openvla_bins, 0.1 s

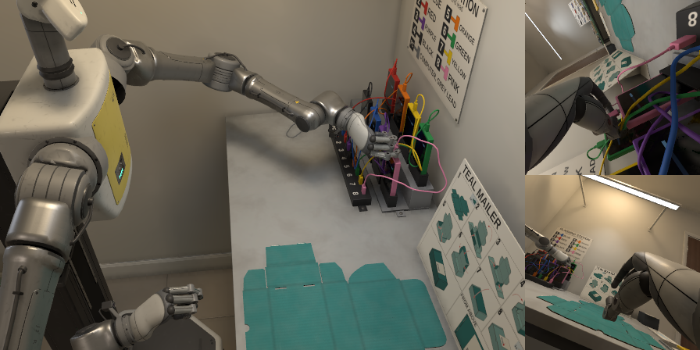R -140 278 1109, 83 6 55, 43 -70 -57, 9, tips 17 33 122, 18 68 124, 7 47 81, -11 44 71. L 366 -72 1353, 98 18 3, 10 -64 76, 0, tips 18 -42 120, 19 -63 123, 7 -48 68, -11 -47 60. Base. Camera 1025, -4 -76 -65

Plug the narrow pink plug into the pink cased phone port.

128 128 128 128 128 128 22 128 128 128 128 128 128 128 128 128 128 128 128 129 128 129 128 128 128 0 128 128 127 128 128 128 128 128 128 128 128 128 128 128 128
